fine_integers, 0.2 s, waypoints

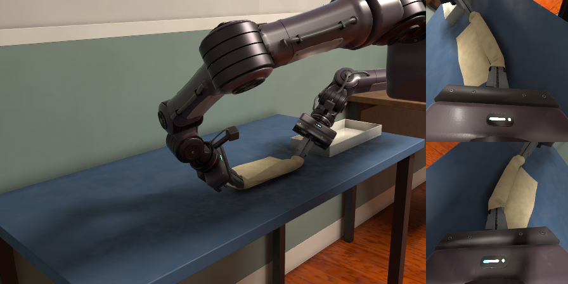R 417 13 23, 1 77 -64, 76 41 51, 2. L 418 250 21, -1 -77 -64, -75 43 -50, 2. Base. Camera -324 1004 434, 71 -65 -28, -68 -73 -3
41719,1341,2314,-10724,-23337,-10967,204,41769,24991,2141,10564,-23337,10862,233,0,0,0

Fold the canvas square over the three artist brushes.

41851,1321,2386,-12335,-21943,-10493,436,41863,25094,2183,12109,-21940,10414,553,-10,-15,1
